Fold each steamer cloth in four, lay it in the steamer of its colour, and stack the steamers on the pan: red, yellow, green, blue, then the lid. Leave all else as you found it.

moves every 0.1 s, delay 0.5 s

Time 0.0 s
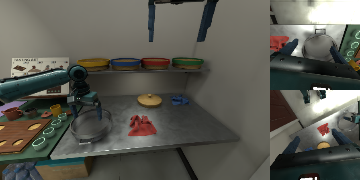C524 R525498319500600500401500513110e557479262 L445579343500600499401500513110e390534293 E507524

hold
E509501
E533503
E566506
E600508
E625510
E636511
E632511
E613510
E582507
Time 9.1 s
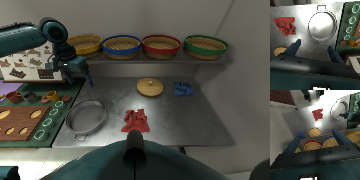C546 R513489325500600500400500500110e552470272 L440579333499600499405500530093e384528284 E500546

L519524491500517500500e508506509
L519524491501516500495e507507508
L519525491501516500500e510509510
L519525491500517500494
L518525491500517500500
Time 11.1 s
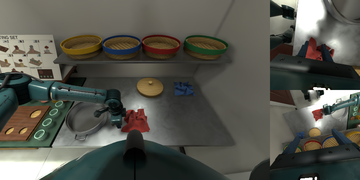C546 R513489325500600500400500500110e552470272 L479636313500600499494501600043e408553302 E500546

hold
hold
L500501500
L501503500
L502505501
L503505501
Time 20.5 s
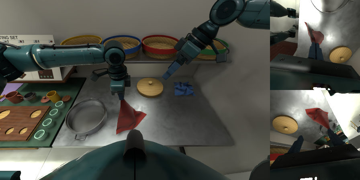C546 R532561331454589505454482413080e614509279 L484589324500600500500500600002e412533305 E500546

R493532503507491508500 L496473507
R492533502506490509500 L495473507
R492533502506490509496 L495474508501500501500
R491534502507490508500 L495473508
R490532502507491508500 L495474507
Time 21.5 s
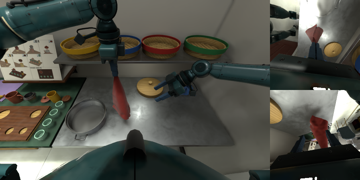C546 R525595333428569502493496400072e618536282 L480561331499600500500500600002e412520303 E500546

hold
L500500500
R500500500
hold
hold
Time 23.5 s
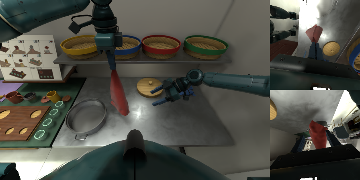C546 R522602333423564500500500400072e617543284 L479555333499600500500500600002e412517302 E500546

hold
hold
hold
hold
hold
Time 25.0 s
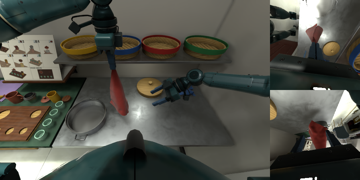C546 R522602333423564500500500400072e617543284 L479555333499600500500500600002e412517302 E500546

R499500499500502501497 L500500500500492500500
R498500499501502502500 L500500501500487500500
R498500498501503503500 L500500501500484500500
R497500498501503503500 L500499502500482500500e500495498
R498500498501504503500 L500499501500481500500
R498500498501504503500 L499499501500481499500
R498500498501504503500 L499500501500481499500
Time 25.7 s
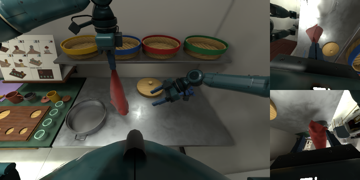C546 R522602333423564501499500400072e617543284 L479555333499600500496500600002e412517302 E500546

R497500498501503503500 L499500502500481500500
R497500498501503503500 L500500502499481500500
R498500498501504503500 L500500501499481500500
R498500498501504503500 L500499501500481500500e500495498
R498500498501503503500 L500499501500481500500
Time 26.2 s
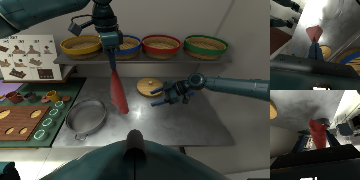C546 R521602332420559507492502400069e619545281 L478555334499600500463499593002e412515302 E500546

R497500498501503503500 L500499501500481500500
R497500498501504503500 L500500501500481500500
R498500498501504503500 L500500501500481500500
R498500498501503503500 L500500501500481500500
R498500498501503503497 L500500501500481500500
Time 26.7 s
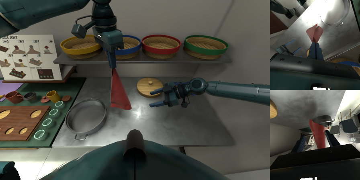C546 R520602331418555514486503401069e620546279 L478555334499600500434500575002e413514302 E500546

R498500498501504503500 L500499502500482499500e499495498
R498500499501504503500 L499499502500482499500
R497500498501503503500 L499500501500481500500
R497500498501503503500 L500501501500481500500
R498500498501504503500 L501500501500481500500
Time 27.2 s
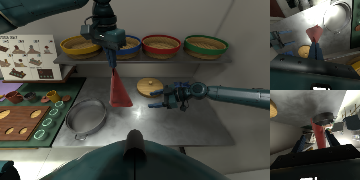C546 R518602330416550520479504402069e621548277 L478555335499600499413500549002e413513301 E500546

R498500498501504503500 L500500501500481500500
R498500498501504503500 L500500501500481500500
R498500499501503503500 L500500501500481500500
R498500498501503503500 L500499501500481500500e501494498
R498499498501504503500 L500499501500481500500
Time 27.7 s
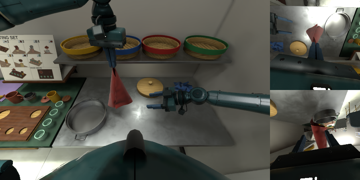C546 R517602329415545526473504404066e622550276 L478555336500600500401500517002e413511301 E500546

R498499498501504503500 L500500501500481500500
R498500498501503503497 L500501501500481500500
R498500498501503503497 L500500501500482500500
R498500498501504504500 L500499501500482500500
R498500498501504504500 L500500501500481500500
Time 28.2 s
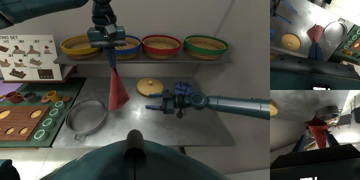C546 R516602329414540532467504406066e623552274 L478555336500600500402500483002e413510300 E500546

R498501498501504503500 L500500501500481500500
R498500498501503503500 L500500501500481500500e502494498
R498499498501503503500 L500500501500481500500
R498500498501504503500 L500500501500481500500
R498499498501504503500 L500500501500481499500
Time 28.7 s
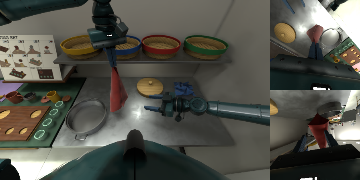C546 R515602328414534538460503408063e623556271 L478555337500600500413500451002e413508300 E500546

R498500498501504503500 L500500501500481499500
R498500498501503503500 L500500501500481500500
R497500498501503503500 L500500501500482501500
R498500498501504503500e499512493 L500500501500481500500
R498500498501504503500 L500500501500481500500
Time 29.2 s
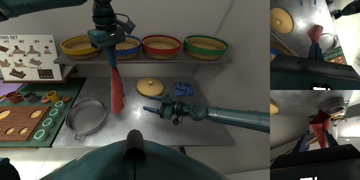C546 R514602327415529545454503411063e623560269 L478555337500600500434500425002e414506299 E500546

R498500498501503503500 L500500501500481500500e502494498
R498499498501503503500 L500500501500481500500
R498500498501504503497 L500500501500482500500
R498500498501503502500 L500500501500485500500
R499500499501502502500 L500500501500489500500
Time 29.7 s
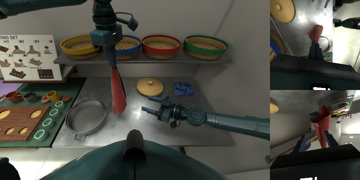C546 R513602326417524551448501414063e623565266 L478555338500600500464500407002e414505298 E500546

hold
L500500500500498500500
hold
hold
hold
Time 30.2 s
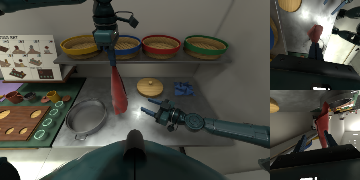C546 R512602325419519556443500418060e622569264 L478555338500600500495500400002e415503298 E500546

hold
hold
hold
hold
hold
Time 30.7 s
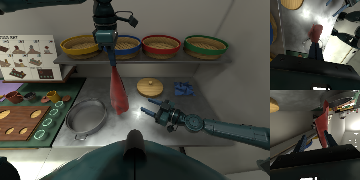C546 R512602325419518557442500418060e622570263 L478555338500600500500500400002e415503298 E500546

hold
hold
hold
hold
hold
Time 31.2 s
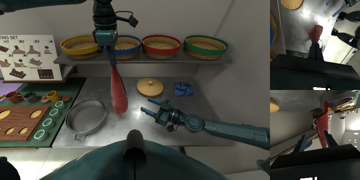C546 R512602325419518557442500418060e622570263 L478555338500600500500500400002e415503298 E500546

hold
hold
hold
hold
hold
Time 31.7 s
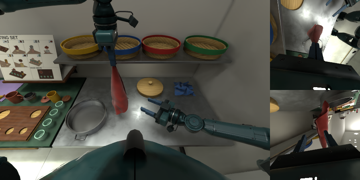C546 R512602325419518557442500418060e622570263 L478555338500600500500500400002e415503298 E500546

hold
hold
hold
hold
hold
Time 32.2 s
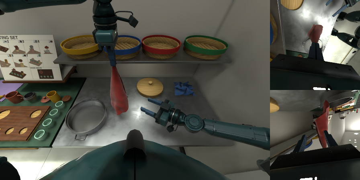C546 R512602325419518557442500418060e622570263 L478555338500600500500500400002e415503298 E500546

hold
hold
hold
hold
hold
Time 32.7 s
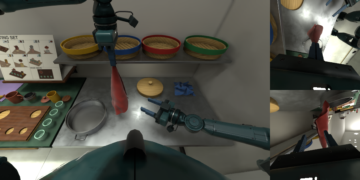C546 R512602325419518557442500418060e622570263 L478555338500600500500500400002e415503298 E500546

hold
hold
hold
hold
hold
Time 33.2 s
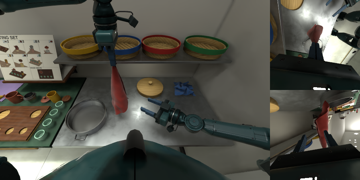C546 R512602325419518557442500418060e622570263 L478555338500600500500500400002e415503298 E500546

hold
hold
hold
hold
hold
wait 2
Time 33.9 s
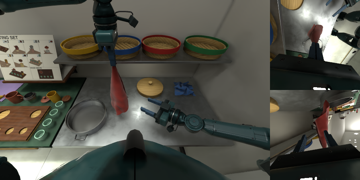C546 R512602325419518557442500418060e622570263 L478555338500600500500500400002e415503298 E500546

hold
hold
hold
hold
R498501503500499500497
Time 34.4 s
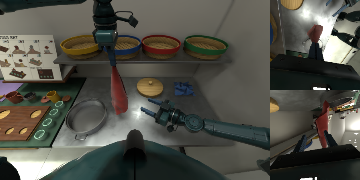C546 R512602325419518557442500418060e622570263 L478555338500600500500500400002e415503298 E500546

R495502508500497500492
R492503512500494500500
R490505515500492500494
R489506515500492500500
R489506515499492500494
R488504513499492500500
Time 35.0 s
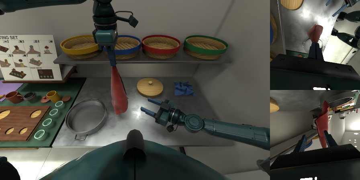C546 R512602325419518556443500418057e622571263 L478555338500600500500500400002e415503298 E500546

R487504512500492500495
R486504511500492500500
R486504511500492500494
R486503510500492500500
R486504507500492500500
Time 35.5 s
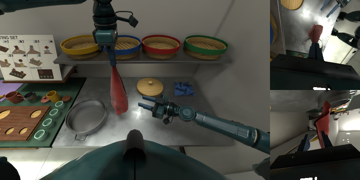C546 R507604331413517547453500412041e615581264 L478555338500600500500500400002e415503298 E500546

R485504507500494500500
R484504507500496500500
R483504506
R483504505500500500497
R483504505
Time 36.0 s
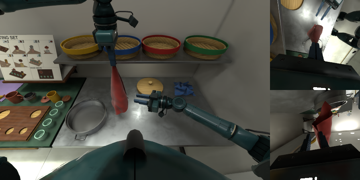C546 R499606338407517532468500405029e605589268 L478555338500600500500500400002e415503298 E500546

R482503504
R485503503e491499510
R489502502e494498508
R495501501e497499504
R498500500e498500501
